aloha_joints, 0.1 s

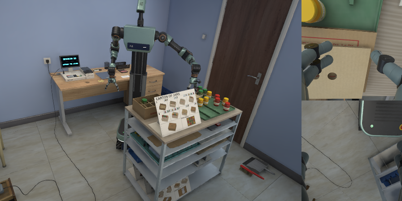R joints -52 11 113 8 -60 -90, 98 -278 802, 0 1 -100, -9 100 1, 126, tips 0 -75 146, 12 74 147, -12 74 147. L joints 0 60 85 60 -82 126, 436 562 1010, 10 -1 -99, 64 -77 7, 56, tips 0 37 145, 12 -36 147, -12 -36 146. Torso joints 886. Base. Camera 2192 175 1751, -90 0 -45, -4 100 9
[-0.001, 1.039, 1.487, 1.052, -1.425, 2.193, 0.45, 0.000, 0.037, 0.145, 0.012, -0.036, 0.147, -0.012, -0.036, 0.146, -0.914, 0.190, 1.965, 0.145, -1.044, -1.578, 1.00, 0.000, -0.075, 0.146, 0.012, 0.074, 0.147, -0.012, 0.074, 0.147, 0.886, 0.000, 0.000, 0.000]

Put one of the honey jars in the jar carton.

[-0.015, 1.111, 1.343, 1.146, -1.371, 2.374, 0.45, 0.000, 0.037, 0.145, 0.012, -0.036, 0.147, -0.012, -0.037, 0.146, -0.914, 0.190, 1.966, 0.144, -1.044, -1.578, 1.00, 0.000, -0.075, 0.146, 0.012, 0.074, 0.147, -0.012, 0.074, 0.147, 0.886, 0.000, 0.000, 0.000]
